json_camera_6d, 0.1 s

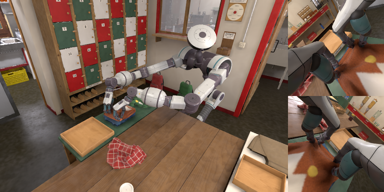R -299 131 1403, -3 87 49, -26 47 -85, 7, tips 21 39 153, 29 66 155, 5 67 154. L -204 173 1333, -3 87 49, 90 -19 39, 2, tips 22 -43 152, 30 -65 155, 6 -65 154. Base. Camera 902, 2 -86 -51
{"right": {"position": [-0.299, 0.131, 1.403], "rotation": [0.966, 0.150, -0.213, -0.259, 0.465, -0.847], "gripper": 0.007, "thumb": [0.021, 0.039, 0.153], "index": [0.029, 0.066, 0.155], "middle": [0.005, 0.067, 0.154]}, "left": {"position": [-0.204, 0.173, 1.333], "rotation": [-0.432, -0.450, 0.782, 0.901, -0.187, 0.391], "gripper": 0.002, "thumb": [0.022, -0.043, 0.152], "index": [0.030, -0.065, 0.155], "middle": [0.006, -0.065, 0.154]}, "base": [0.000, 0.000, 0.000]}

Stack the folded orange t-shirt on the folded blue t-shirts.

{"right": {"position": [-0.300, 0.133, 1.400], "rotation": [0.966, 0.150, -0.212, -0.258, 0.465, -0.847], "gripper": 0.045, "thumb": [0.022, 0.023, 0.153], "index": [0.030, 0.094, 0.154], "middle": [0.006, 0.088, 0.154]}, "left": {"position": [-0.207, 0.173, 1.332], "rotation": [-0.432, -0.450, 0.782, 0.901, -0.186, 0.391], "gripper": 0.044, "thumb": [0.021, -0.023, 0.153], "index": [0.030, -0.092, 0.155], "middle": [0.006, -0.088, 0.154]}, "base": [0.000, 0.000, 0.001]}
